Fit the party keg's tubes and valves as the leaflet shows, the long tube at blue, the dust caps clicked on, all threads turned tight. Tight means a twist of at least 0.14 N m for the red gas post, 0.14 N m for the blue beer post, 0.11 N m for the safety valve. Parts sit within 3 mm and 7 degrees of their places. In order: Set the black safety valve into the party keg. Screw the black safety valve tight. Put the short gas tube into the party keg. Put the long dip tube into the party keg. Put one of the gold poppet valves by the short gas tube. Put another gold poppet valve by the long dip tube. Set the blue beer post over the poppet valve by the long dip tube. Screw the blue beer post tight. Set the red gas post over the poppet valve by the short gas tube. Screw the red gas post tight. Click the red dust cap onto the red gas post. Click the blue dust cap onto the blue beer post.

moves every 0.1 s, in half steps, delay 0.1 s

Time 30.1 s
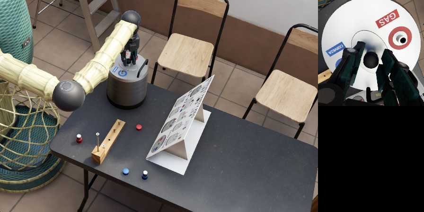C549 R492813588500600500590500544033e440761480

R500498502500400500500
R500498502500400500500
R500500500500400500500
R500500500500400500500
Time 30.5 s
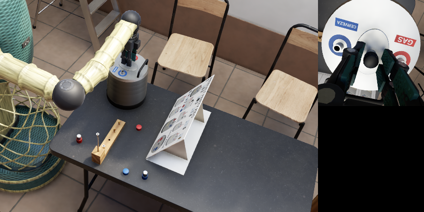C549 R492813588500600500534500594033e440760480

R500500500500400500500
R500500500500402500500e504554501
R500500500500410500500
R500504500500424500500
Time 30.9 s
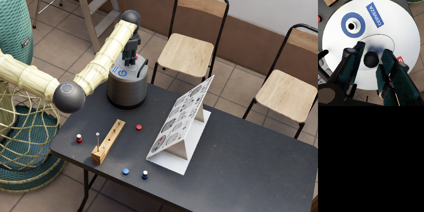C549 R492813588500600500460500592033e441764480

R498498502500454500500
R498498502
hold
R500500498500500500468
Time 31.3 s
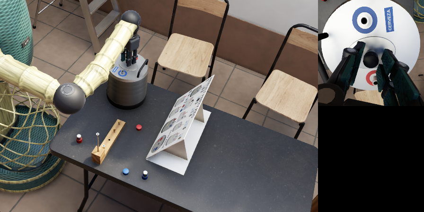C549 R492813588500600500436500577033e441766481

R498500500
hold
hold
R500500500500504500500
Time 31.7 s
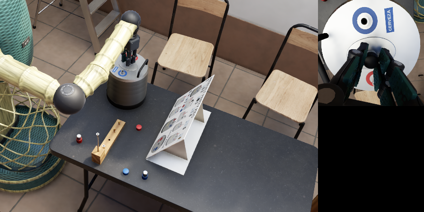C549 R492813588500600500436500577021e441766480

R500500500500530500500
R500500500500558500500e500508502
R500500500500580500500
R500500500500594500500e500504500
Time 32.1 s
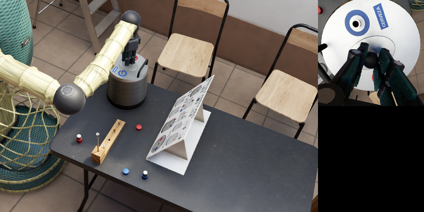C549 R492813588500600500462500593021e441766480

R500500500498598500500
R500500500498600500500e500502500
R500500500500600500500
R500500500500600500500
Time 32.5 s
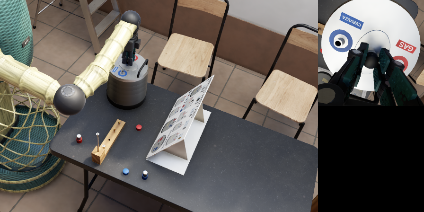C549 R492813588500600500536500593021e441767480

R500500500498600500500e502498502
R500500500498600500500
R500500500500602500500e502502500
R500500500500600500500
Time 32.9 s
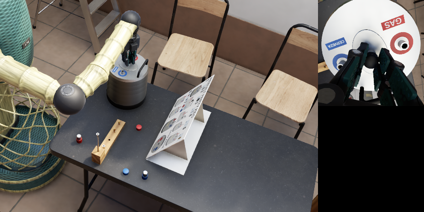C549 R492813588500600500591500541021e441766480

R500500500500598500500
R500500500500600500500
R500500500500600500500
R500500500500602500500
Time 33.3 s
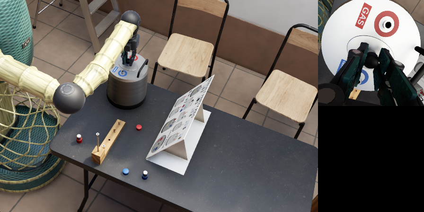C549 R492813588500600500594500466021e440765480

R500500500500602500500
R500500500500600500500
R500500500500600500500
R500500500500600500500
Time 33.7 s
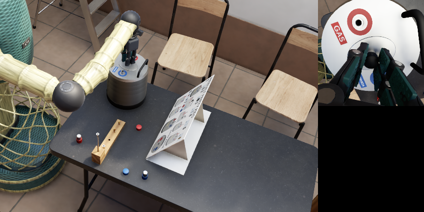C549 R492813588501600500543500410021e440762480

R502500500500598500500
R502500500500600502500
R500500500500600500500
R500500500500600500500
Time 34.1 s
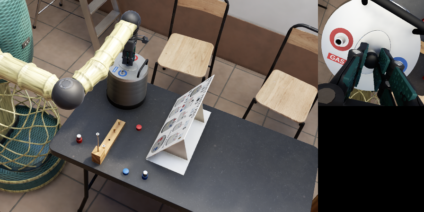C549 R492813588500600500469500405021e440759480

R500500500500600500500
R500500500500600500500
R500500500500600500500
R500500500498592500500
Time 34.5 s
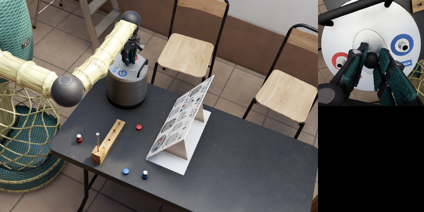C549 R492813588500600500411500454021e440755480

R500500500500580500500
R500500500500552500500
R500500500498520500500
hold
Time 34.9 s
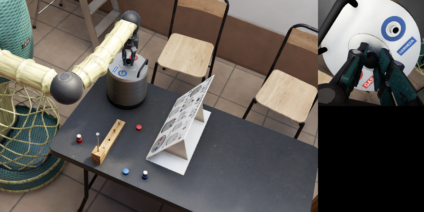C549 R492813588500600500400500502021e440751480

hold
R500500500500500500511
hold
hold
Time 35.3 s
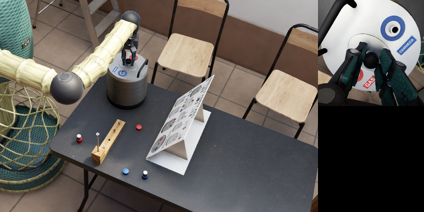C549 R492813588500600500400500503032e439751480

hold
R500500502500490500500
R500500500500462500500
R500500500500434500500
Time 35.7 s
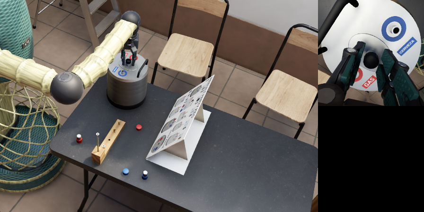C549 R492813588500600500400500495032e440751480

R500500500500414500500e502514502
R500500500500402500500
R500500500500400500500
R500500502500402500500e502512502
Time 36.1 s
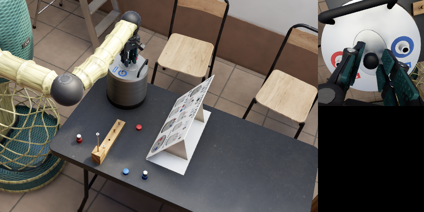C549 R493813588500600500425500434032e440753480

R498500502500400500500
R500500500500398500500
R500498500500400500500e500508498
R498498500500402500500
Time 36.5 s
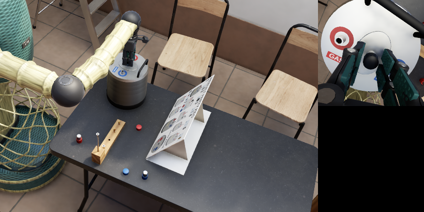C549 R493813588500600500493500400032e440755480

R500500500500402500500e500510498
R500500500500400500500
R500502500500400500500e500510498
R500500502500400500500
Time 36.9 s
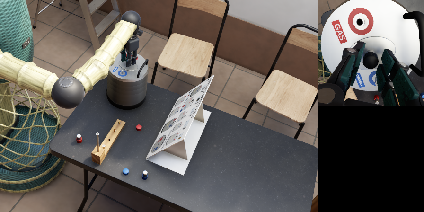C549 R492813588500600500564500423032e440757480

R500500502500400500500e502512502
R500498500500400500500
R498500500500402500500
R500500500500400500500e500508500
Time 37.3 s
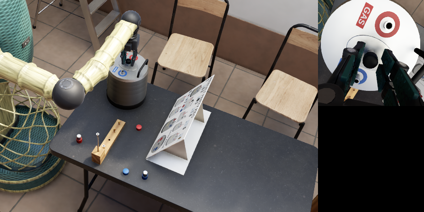C549 R492813588500600500599500489032e440759480

R500500500500400500500
R500500500500400500500
R500498500500400500500e500508498
R498500500500400500500
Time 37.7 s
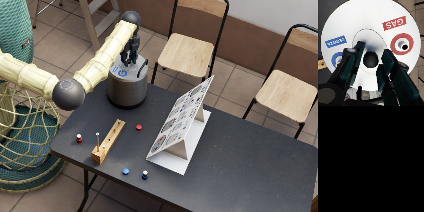C549 R493813588501600500579500562032e440760480

R500502502500400500500
R500500502500400500500e500504500
R500498500500400500500
R500500500500400500500e500506500
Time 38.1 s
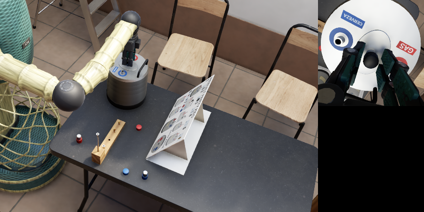C549 R492813588500600500513500599032e440761480

R500500500500402500500
R500500502500412500500e503510503
R500498502500428500500
R498502500500458500500
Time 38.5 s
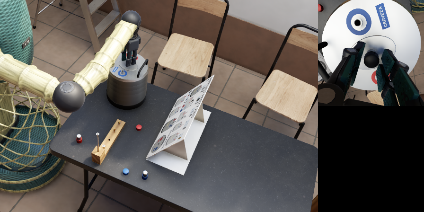C549 R493812588500600500445500584032e440763480

R498502498500486500500
hold
R500500500500500500468
R500500502
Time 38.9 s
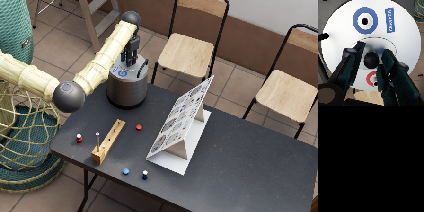C549 R492813588500600500435500576032e440763480

hold
hold
R500498500498506500500
R500500500498532500500
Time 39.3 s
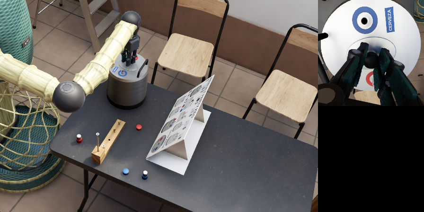C549 R492813588500600500436500577022e440763480

R500500500500560500500
R500500500500580500500e500498502
R500500500500594500500
R500500500500598500500e500502500
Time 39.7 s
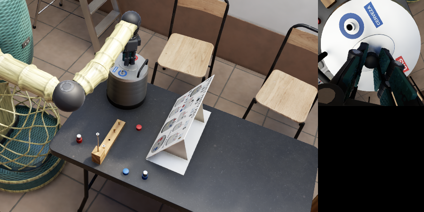C549 R492813588500600500480500598021e440762480

R500500500498600500500
R500500500498602500500
R500500500500600500500e500494502
R500500500498600500500
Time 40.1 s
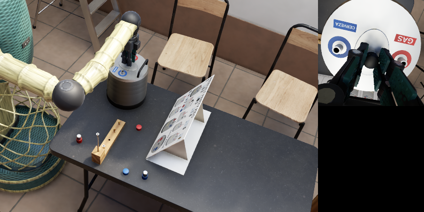C549 R492813588500600500555500584021e440761480

R500500500498600500500e500498500
R500500500500600500500
R500500500500600500500e500498500
R500500502498602500500
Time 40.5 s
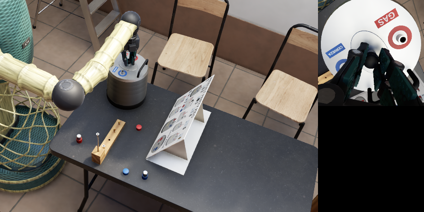C549 R492813588500600500597500523021e440760480

R500500502500602500500
R500500502500600500500e500494502
R502500500500600500500
R502500500500602500500e500494502
